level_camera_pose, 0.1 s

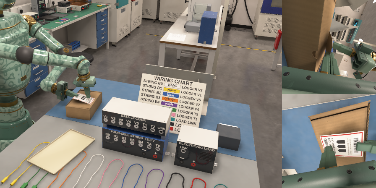R -271 779 1435, 13 99 7, -98 11 18, 0. L -351 794 1455, 93 12 -36, 11 -99 -3, 0. Base. Camera 893, 2 46 89, 100 -5 0
R432695609513599507402511518000 L412698614593512464511401497000 B500500500

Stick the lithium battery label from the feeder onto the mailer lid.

R432701610513599507402512518000 L412699614593512464512401496000
